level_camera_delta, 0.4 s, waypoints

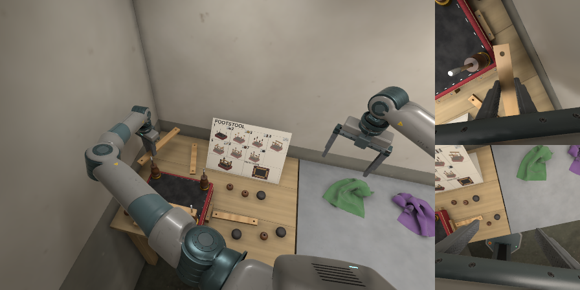R 450 660 488, 0 100 0, 82 0 -57, 128. L -315 994 785, 0 100 0, -82 0 57, 31. Base. Camera 1176, 2 76 64, 100 -3 0

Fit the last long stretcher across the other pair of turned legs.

R500500500500500500500 L552432487500555500469 B500500500
